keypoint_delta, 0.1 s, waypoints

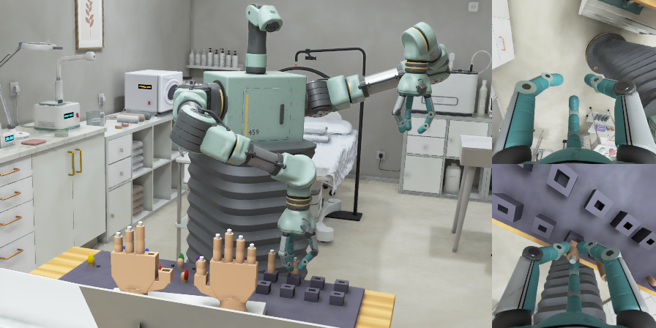R 143 589 1508, 0 100 0, -96 0 28, 13, tips 0 -15 146, 11 7 146, -14 8 146. L 464 265 1739, 0 100 0, -89 0 -46, 39, tips 0 27 147, 24 -14 147, -24 -14 147. Base. Camera 653, 1 22 98, 100 -4 0

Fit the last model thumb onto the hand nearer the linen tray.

R471420481497501504505501501t500521488i474485479m527484480 L500500501496500497504500501t500500500i500500500m500500500 B500500500
